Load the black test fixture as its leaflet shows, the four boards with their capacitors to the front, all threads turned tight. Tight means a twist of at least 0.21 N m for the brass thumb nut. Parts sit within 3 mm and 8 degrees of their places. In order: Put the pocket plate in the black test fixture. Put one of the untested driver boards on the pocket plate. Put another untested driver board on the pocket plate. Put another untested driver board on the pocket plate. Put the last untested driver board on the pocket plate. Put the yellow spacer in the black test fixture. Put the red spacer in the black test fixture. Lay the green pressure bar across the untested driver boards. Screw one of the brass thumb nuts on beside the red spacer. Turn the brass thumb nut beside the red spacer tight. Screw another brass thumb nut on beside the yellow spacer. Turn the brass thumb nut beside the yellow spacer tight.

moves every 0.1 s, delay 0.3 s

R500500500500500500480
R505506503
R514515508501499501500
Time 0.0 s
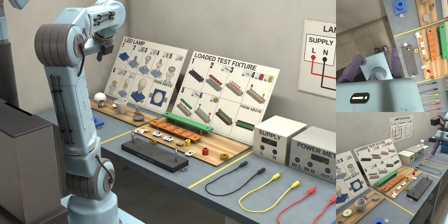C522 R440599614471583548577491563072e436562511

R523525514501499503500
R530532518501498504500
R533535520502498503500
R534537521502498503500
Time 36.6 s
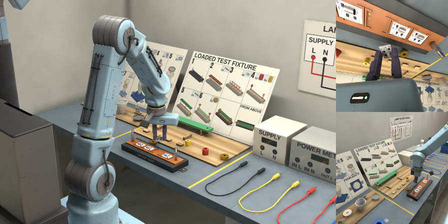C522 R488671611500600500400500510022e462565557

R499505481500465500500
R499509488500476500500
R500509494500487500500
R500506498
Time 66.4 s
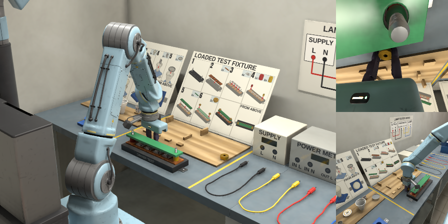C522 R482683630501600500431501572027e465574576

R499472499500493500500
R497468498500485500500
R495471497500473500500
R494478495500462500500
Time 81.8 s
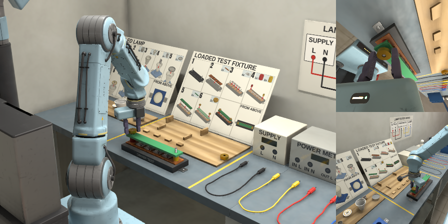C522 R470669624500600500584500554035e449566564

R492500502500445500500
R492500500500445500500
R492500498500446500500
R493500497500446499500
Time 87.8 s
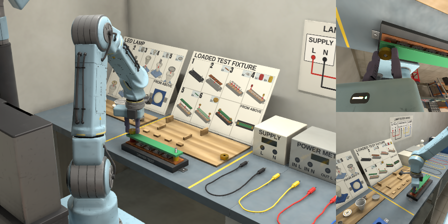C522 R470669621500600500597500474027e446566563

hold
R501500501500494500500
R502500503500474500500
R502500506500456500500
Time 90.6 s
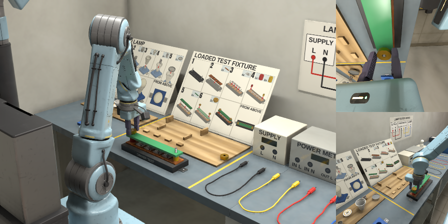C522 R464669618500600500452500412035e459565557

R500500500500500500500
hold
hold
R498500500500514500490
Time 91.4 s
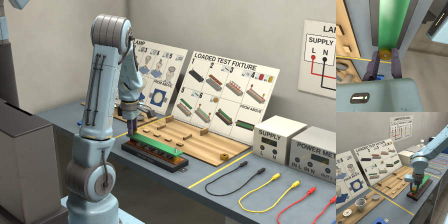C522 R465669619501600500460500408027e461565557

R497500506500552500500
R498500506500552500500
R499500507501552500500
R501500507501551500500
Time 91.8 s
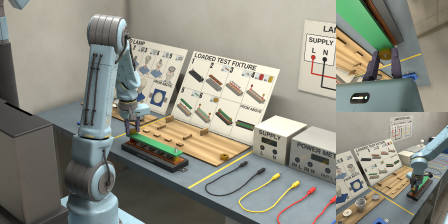C522 R463669621501600500408501461027e458565559

R502500506500552500500
R503500506500553501500
R504500505501554500500
R505500504501554500500
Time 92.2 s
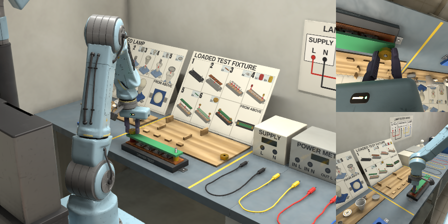C522 R463669623501600500408501538027e455565561

R506500503500554501500
R506500502500553501500
R507500501501553500500
R507500499500553500500
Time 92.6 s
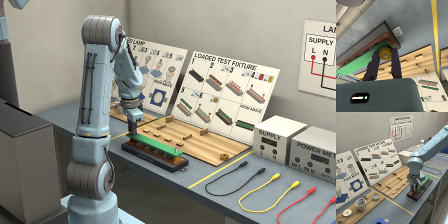C522 R465669625501600500465500594027e453566563

R506500498500553500500e499500500
R506500497500553500500
R505500496500553500500
R504500495500553500500
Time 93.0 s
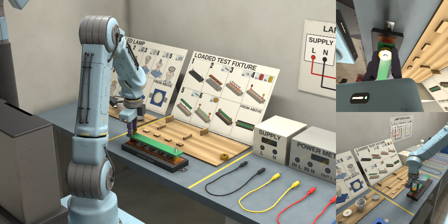C522 R467669625500600500534500594027e451566565

R503500494500553500500
R502500494500553500500
R500500494500548500500
R500500496500530500500
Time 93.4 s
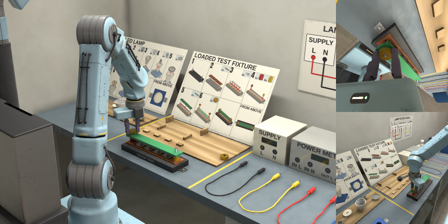C522 R470669623500600500595500530027e450566564

R500500498500510500500
hold
hold
R500500500500500500510
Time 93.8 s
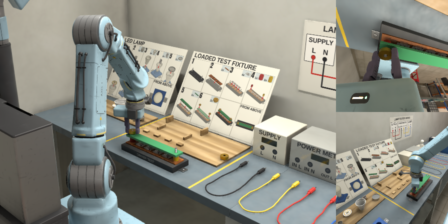C522 R470669621500600500597500475027e447566563

R500500500500500500508
hold
hold
R500500500500496500500
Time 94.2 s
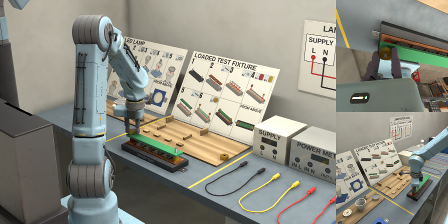C522 R470669621500600500596500474029e447566563

R502500502500478500500
R503500505500459500500
R501500507500450500500
R499500508500447500500
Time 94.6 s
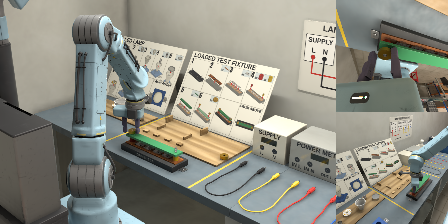C522 R470669621500600500598500480035e447566563

R497500507500447500500
R495500506500445500500
R493500505500445500500
R493501504500443500500
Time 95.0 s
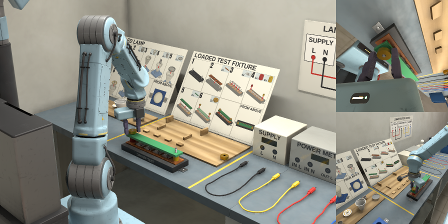C522 R470669624500600500585500553035e450566564

R492501503500444500500
R492500501500445499500
R492500499500445500500
R493500497500446500500
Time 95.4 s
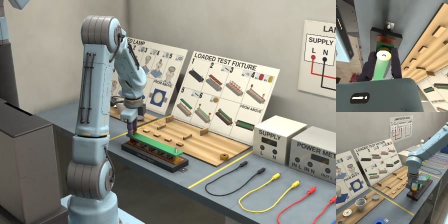C522 R467669626500600500517500599035e453566565

R494500495500447500500
R494499494500448500500
R496500494500449500500
R497500493500449500500
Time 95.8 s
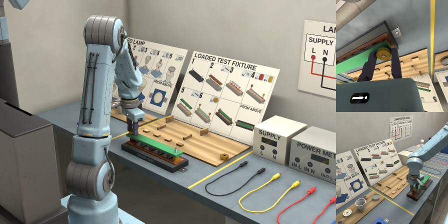C522 R464669625500600500438500579035e455566564

R498500493500449499500
R500500493500449499500
R501500493500450500500
R503500493500449500500
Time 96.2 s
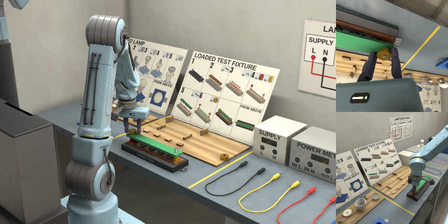C522 R462669622500600500401500512035e456566561

R504500493500449500500
R505500495500449500500
R506500496500450500500
R506500497500451500500
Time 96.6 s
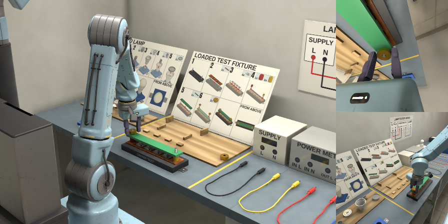C522 R463669620501600500420501440035e458565558

R507500498500449500500
R508500499500449500500
R508500501500449500500
R506500502500458500485
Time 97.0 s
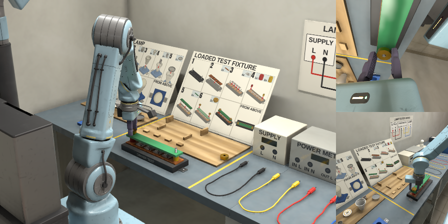C522 R466669618501600500484500401035e462565557

R502500503500477500500
R499500503500493500500
hold
hold
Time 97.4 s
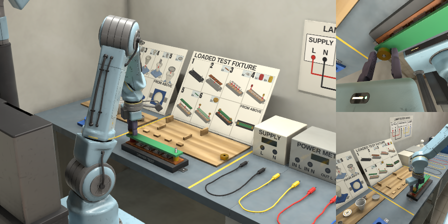C522 R468669618501600500548500413032e466566556

hold
R499500499500509500500
R497500498500529500490
R495500498500546500500
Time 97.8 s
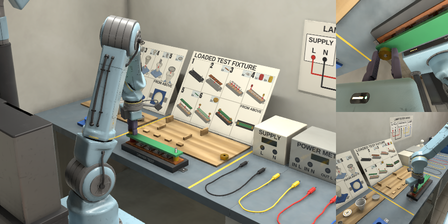C522 R468669619501600500550500414027e467566557

R494500499500551500500
R494500500500551501500
R494500502500551501500
R494500503500550500500
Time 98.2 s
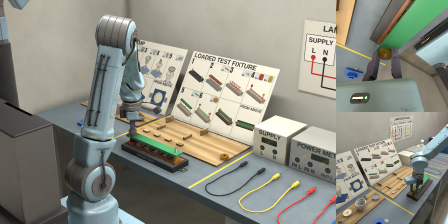C522 R467669619501600500504500400027e464566557

R495500504500551500500
R496500505500550500500
R497500505500550500500
R498500506500551500500
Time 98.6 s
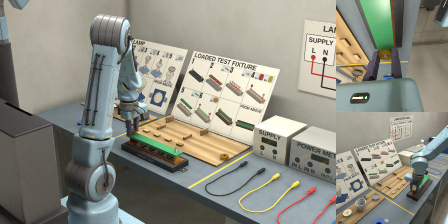C522 R464669619501600500433500426027e460565558

R499500506500550500500
R500500507500552500500
R501500506500552500500
R503500506501553500500
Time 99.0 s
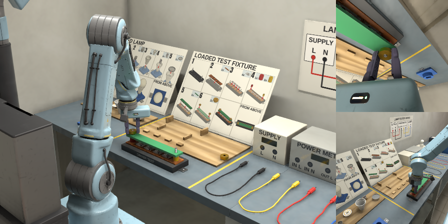C522 R463669622501600500400501493027e457565560

R504500505501553500500
R505500505500553501500
R506500504500553501500
R506500502501554500500
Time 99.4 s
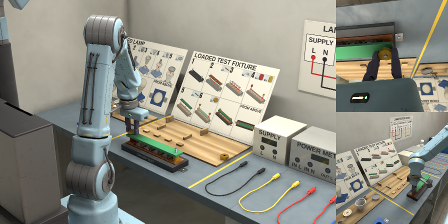C522 R464669624501600500425501566027e455566562

R506500501501552500500
R506500500500545500500
R505500499500538500500
R504500499500534500500
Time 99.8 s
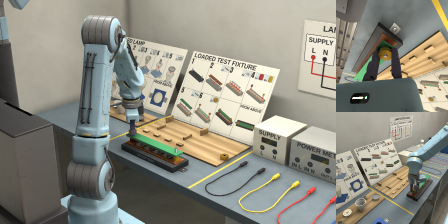C522 R466669625501600500495500600027e453566564

R504500499500530500500
R502500499501518500500
R501500500
R501500500500502500500
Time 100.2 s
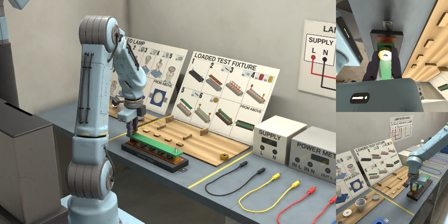C522 R468669625501600500550500587027e451566565

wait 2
R500500500500501500510
R500500500500501500507
hold
R500500500
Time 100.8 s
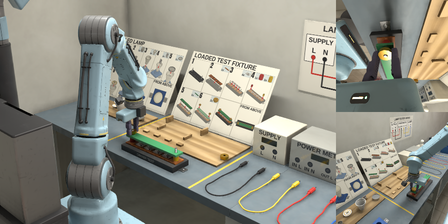C522 R468669625500600500558500582027e451566565

hold
hold
R501499501
R501497501
R501491501
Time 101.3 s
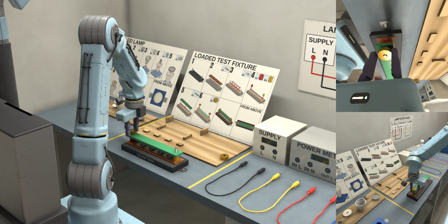C522 R468669625500600500559500581034e451566565

R502485500500498500503
R512485495500489500500
R524490490500479500500
R534497486500471500500
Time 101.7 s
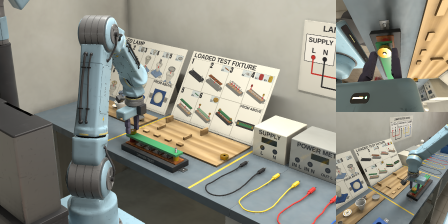C522 R469667625500600500559500581034e451566564

R537503484500466500500
R540505483500464500500
R541506482500463499500
R540506483500463499500
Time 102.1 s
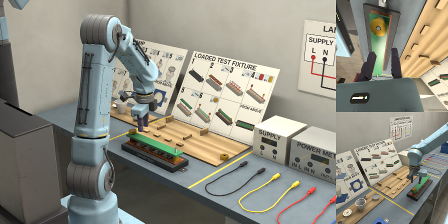C522 R480663621500600500527500596037e454565560

R541506482500463499500
R541505483500464500500
R541505482499463500500
R542506482499462499500
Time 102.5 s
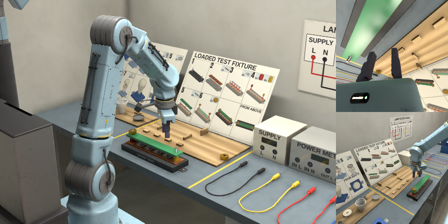C522 R498666613500600500472500596037e461566559

R543506482500461499500
R544506481500460500500
R543506481500460500500
R545507481500460500500
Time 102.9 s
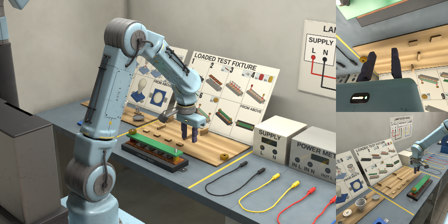C522 R516668606500600499425501566037e471568559

R541508482500463499500
R532511486501471499500
R518512492501483500500
R508510497500492500500
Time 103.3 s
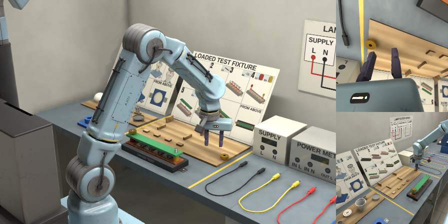C522 R536671598500600499401500512037e483572557

hold
R500501500
hold
hold
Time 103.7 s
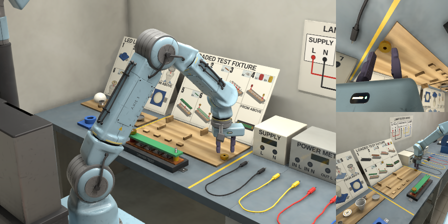C522 R543675595500600500401500489037e492575555

hold
R500506500
R500512500
R500514500
R499511500500500500485
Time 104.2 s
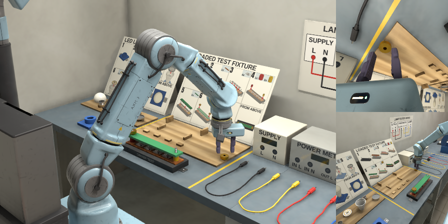C522 R543676595500600500401500489037e492576555

R501507500
R502503500
hold
hold
